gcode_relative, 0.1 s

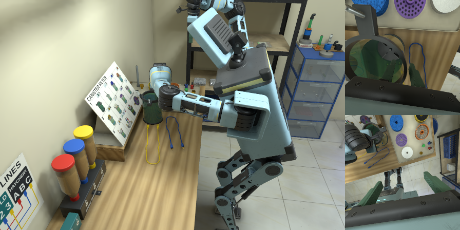R 356 -245 484, 0 0 -100, 0 -100 0, 110. L 507 -86 138, 0 0 -100, -99 10 0, 36. Base. Camera 155 1204 977, 17 -80 -57, -98 -21 0

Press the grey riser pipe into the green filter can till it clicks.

T2 G91 G1 X0.0 Y0.0 Z6.5
